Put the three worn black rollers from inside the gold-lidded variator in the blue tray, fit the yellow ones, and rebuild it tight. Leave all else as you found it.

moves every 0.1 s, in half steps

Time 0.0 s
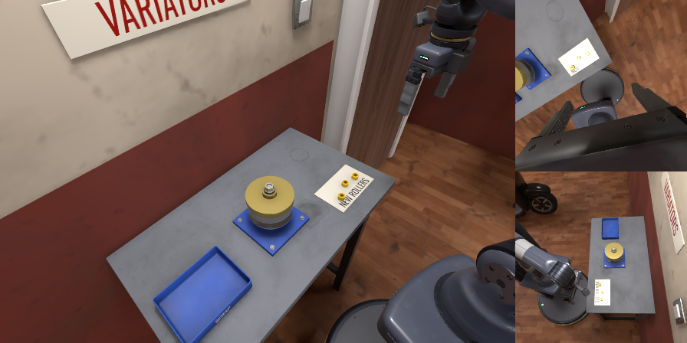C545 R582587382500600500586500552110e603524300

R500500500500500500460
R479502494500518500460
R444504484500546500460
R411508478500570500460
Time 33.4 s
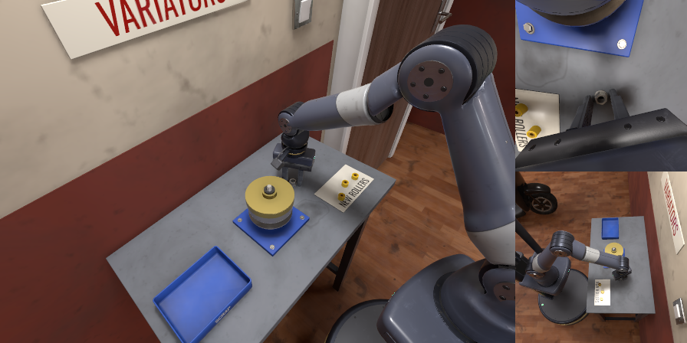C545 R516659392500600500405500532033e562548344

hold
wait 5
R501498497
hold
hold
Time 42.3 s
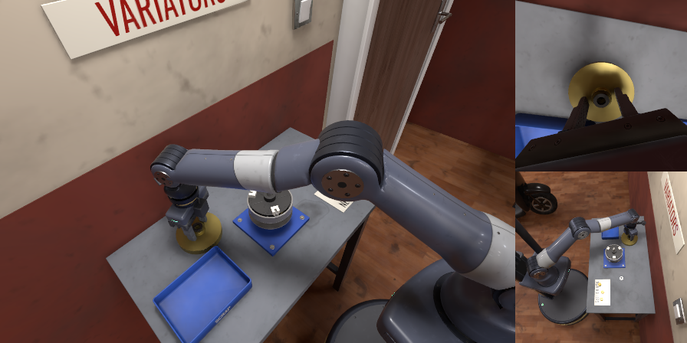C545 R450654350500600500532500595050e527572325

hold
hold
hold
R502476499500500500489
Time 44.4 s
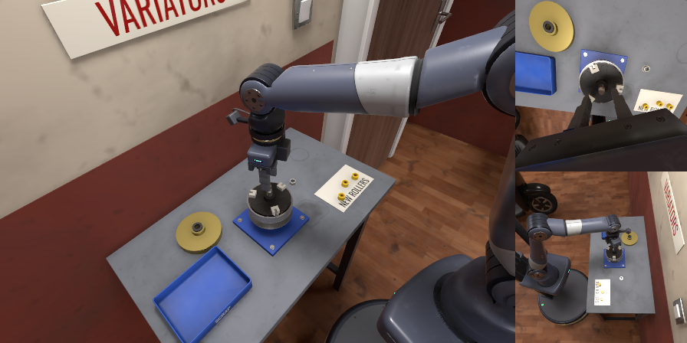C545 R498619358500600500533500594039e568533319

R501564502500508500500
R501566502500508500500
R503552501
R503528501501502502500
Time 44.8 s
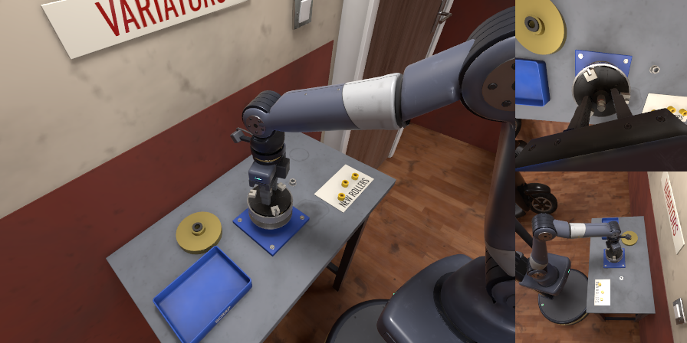C545 R498633358501600500537500593039e564536321

hold
hold
hold
R502498499500500500486
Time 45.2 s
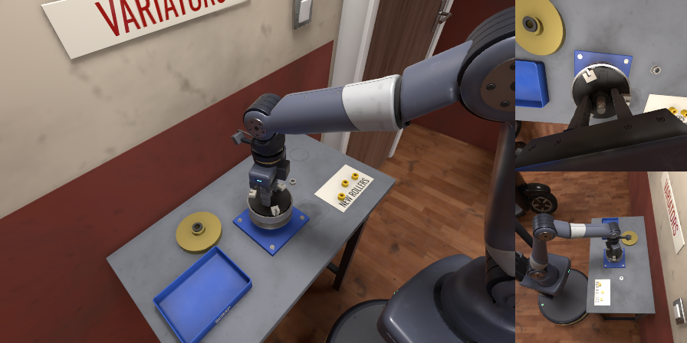C545 R498633358500600500537500593039e564536321

hold
hold
hold
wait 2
R503480501498500501490
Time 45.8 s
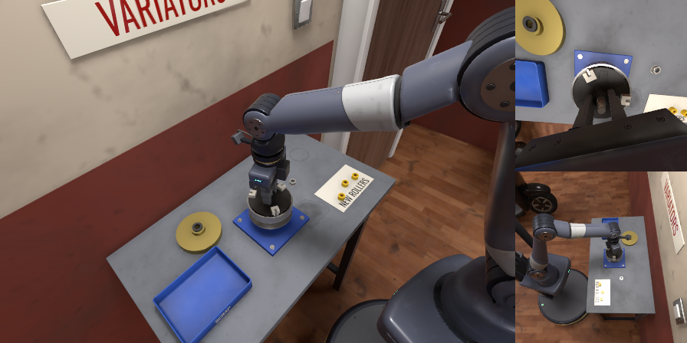C545 R498633358500600500537500593027e564536321

R503462501498500501490
R503452501500500500490
R503452498
R502450499
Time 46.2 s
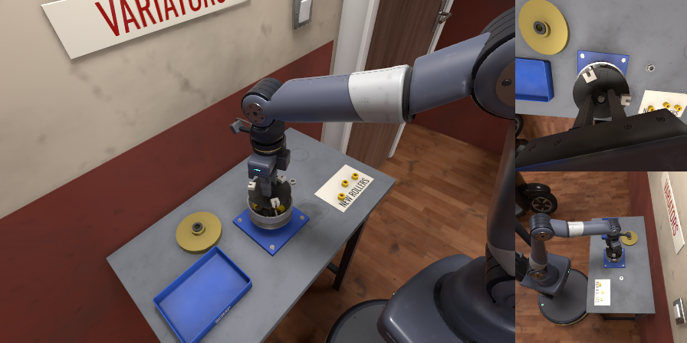C545 R498624358500600500537500593027e567534320

R504452502
R512452518
R524454539
R538474564
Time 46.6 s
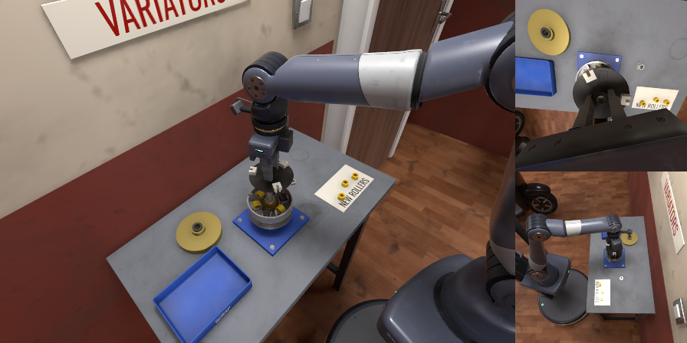C545 R500614362500600500537500593027e570533320

R547496582
R547518582
R538530568
R530536552
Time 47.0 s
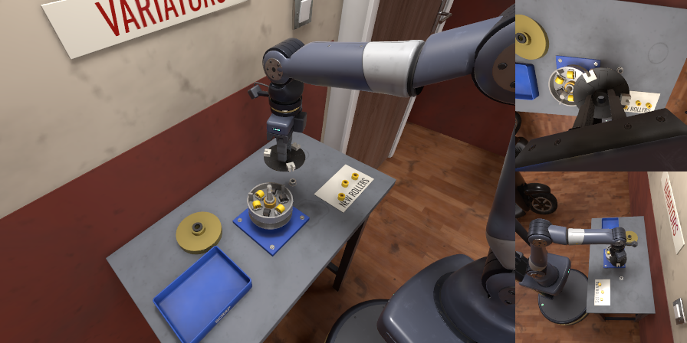C545 R509617379500600499537501593027e571535327

R523538542
R519538533
R517538525
R514538522
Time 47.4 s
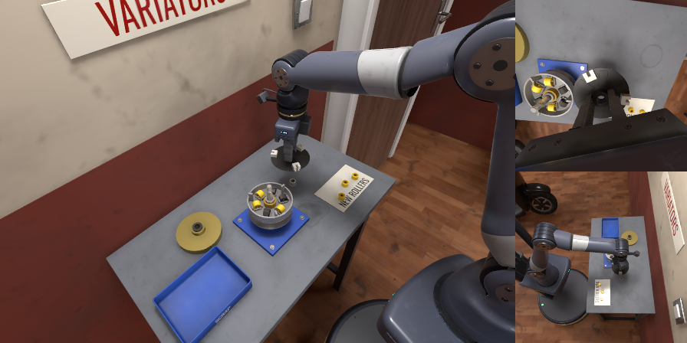C545 R512625386500600499537500593027e570537332

R512538518
R510538515
R509538513
R508538512
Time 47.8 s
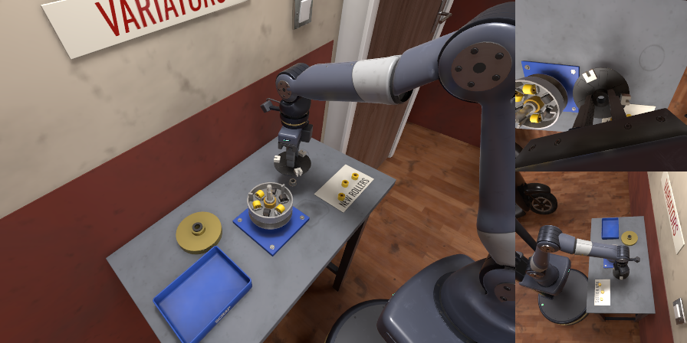C545 R515635390500600500537500593027e568539335

R507538510
R506538506
R505538504
R504538502
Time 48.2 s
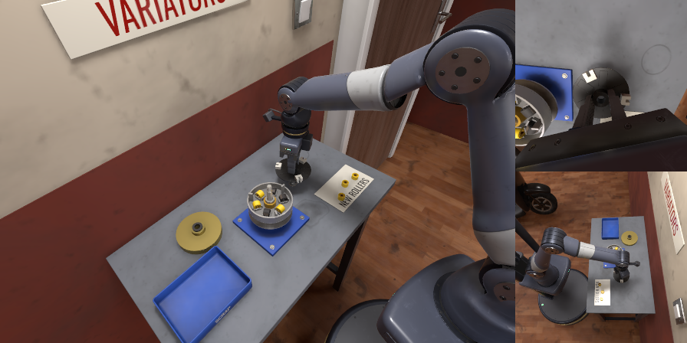C545 R516642392500600500537500593027e566542339

R504538502
R503536501
R502534499
R502528499
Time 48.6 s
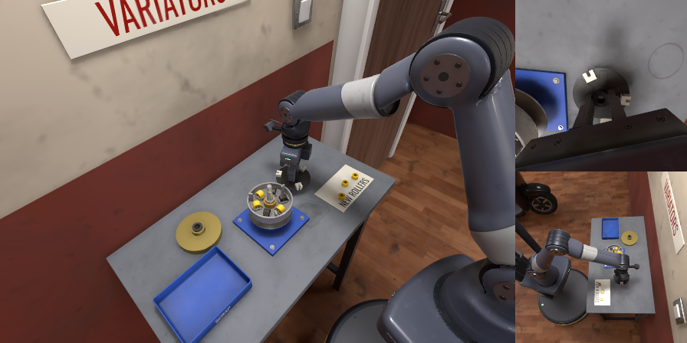C545 R516652392500600500537500593027e564545342

R502520499
R502510499
hold
hold
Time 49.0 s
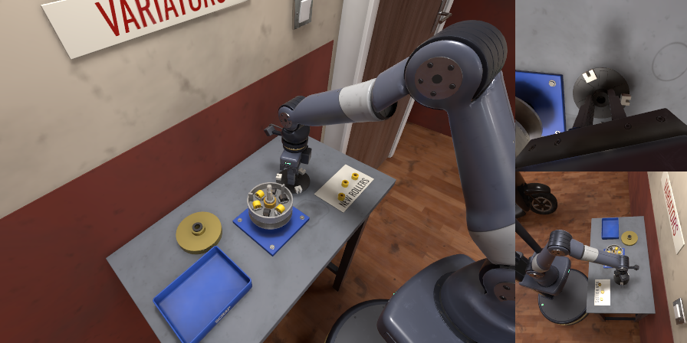C545 R516655392500600500537500593027e563546342

R502500499500500500512
hold
hold
hold
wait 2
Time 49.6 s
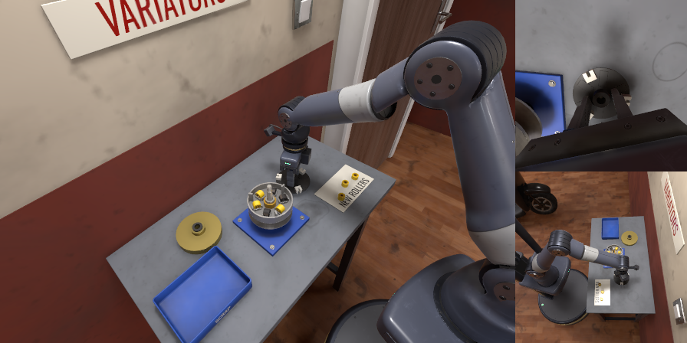C545 R516655392500600500537500593039e563546342

R502478499500500500494
R502456499
R497426492
R492406481
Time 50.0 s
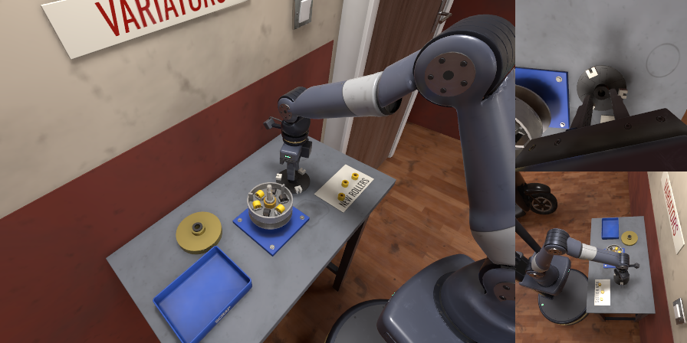C545 R515646392500600500537500593033e565543339

R484398462
R476402446
R466412431
R458424420
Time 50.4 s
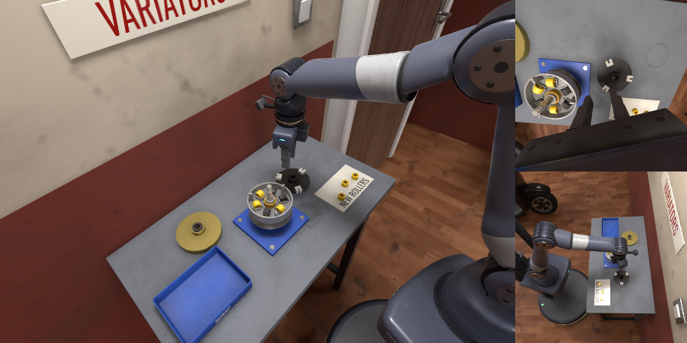C545 R510625381500600500537500593033e570536329

R454444410
R452460407
R461486420
R470508441
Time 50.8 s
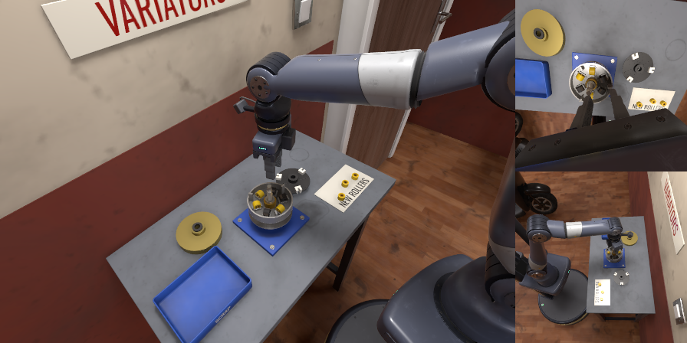C545 R500617362501600501537499593033e569533320

R486512468
R496504491
hold
hold
hold
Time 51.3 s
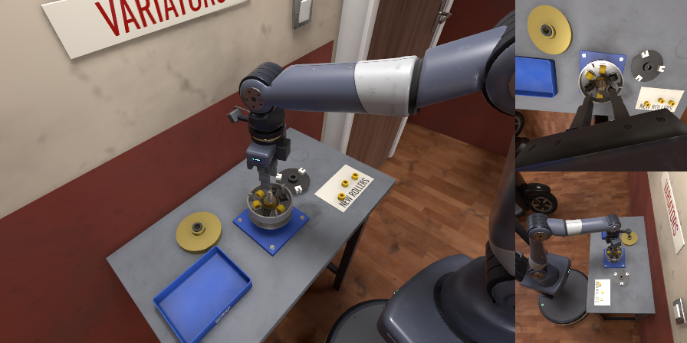C545 R498618358501600500537500593033e568534319

hold
R518502502501466502489
R534508504501430502500
R542524506500416500500
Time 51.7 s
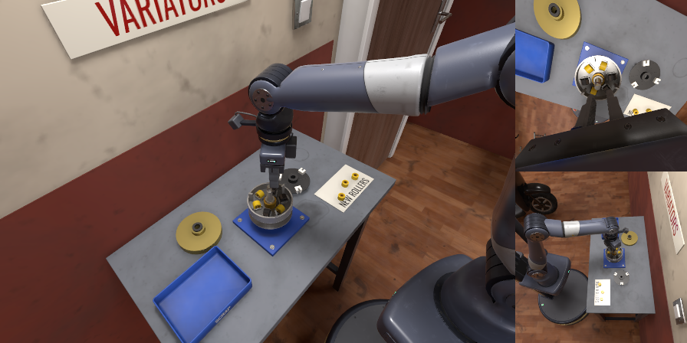C545 R501619359500600500512500599022e571532318

R537542504500422500500
R524552503500448500500
R513554501500478500500
R506542501500494500500
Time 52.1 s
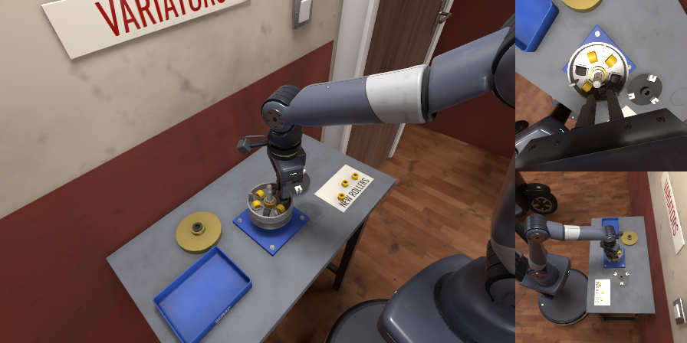C545 R506631359500600500473500596022e571533320

R503526501
R499516503
R499512506
R501514504
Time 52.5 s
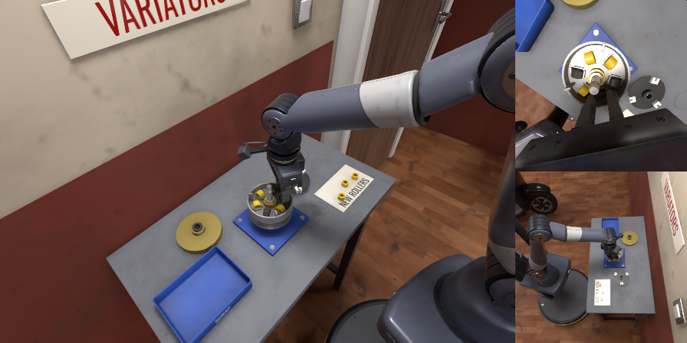C545 R506634360500600500473500596022e569534321

R501518502
R503512501
R503504501
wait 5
R500500500
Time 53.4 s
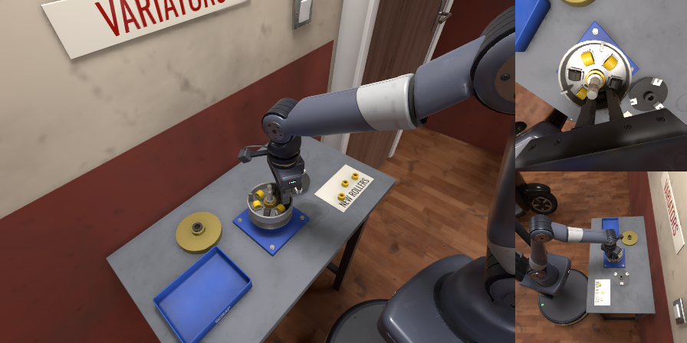C545 R506637360500600500473500596022e568534322

hold
hold
R503498501
R503498501500500500478
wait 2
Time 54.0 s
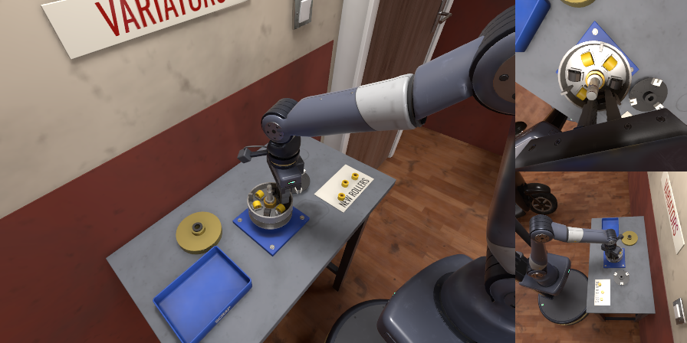C545 R506637360500600500473500596015e568535322

hold
hold
hold
R502462499
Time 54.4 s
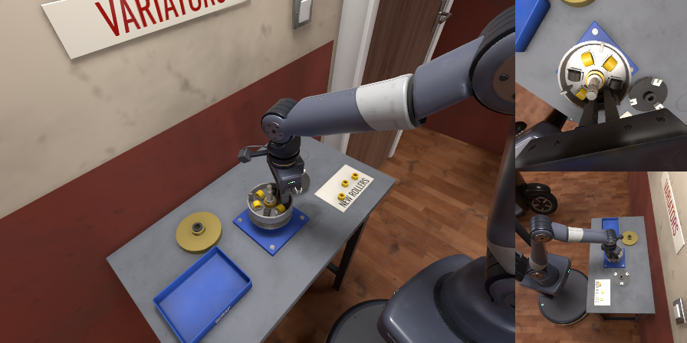C545 R506637360500600500473500596014e568535322

R502424499
R504408499
R501416497500498500500
R483432485500492500500
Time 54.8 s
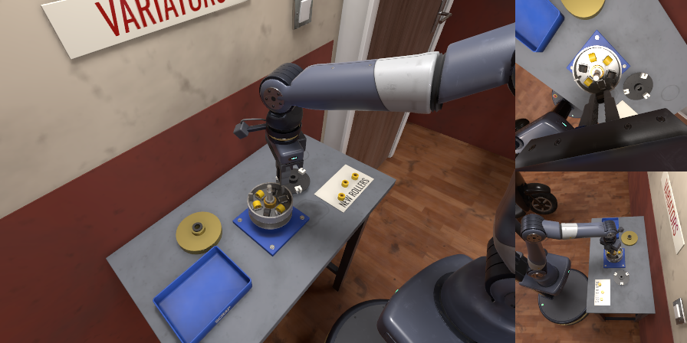C545 R505618360499600500472500596014e573531318

R462454465500486500500
R438486443500478500500
R421514428500474500500
R417536426500472500500
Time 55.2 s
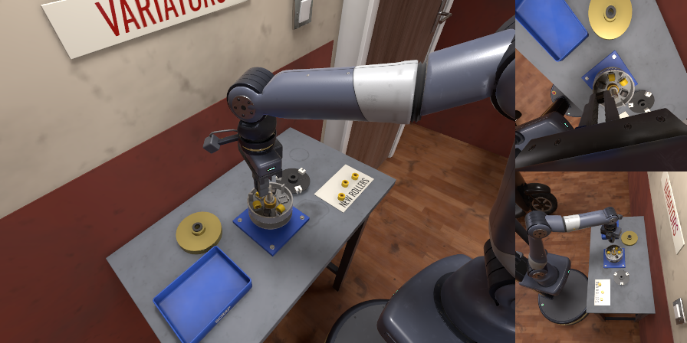C545 R491617347500600500456500590014e567533316

R417544426498472501500
R421552428498472501500
R423560431499472503500
R429570437499472503500
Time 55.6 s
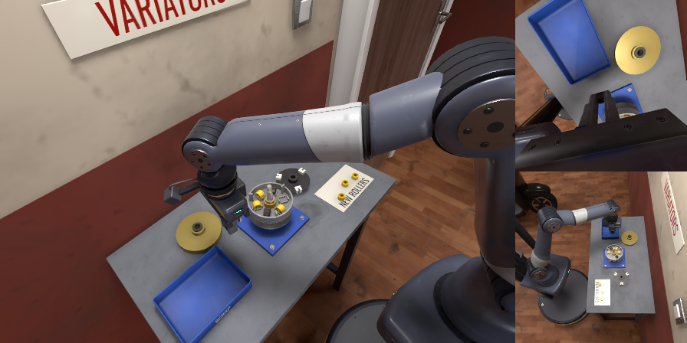C545 R474629332500600500439500579014e553540313

R436578444498474501500
R457580461500480500500
R481576482501488502500
R497568495
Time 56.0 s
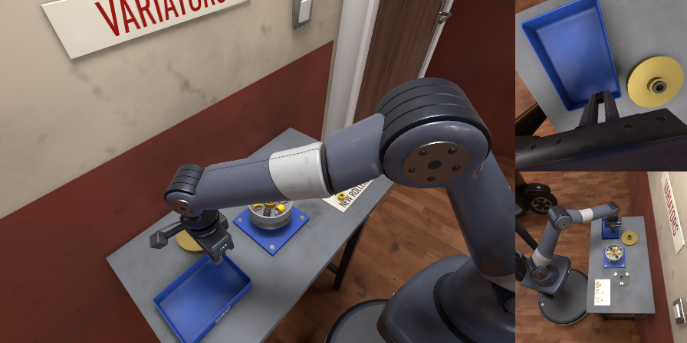C545 R466646324500600500429500570014e541549311

R502562499
R503546501
R503528501
R503514501
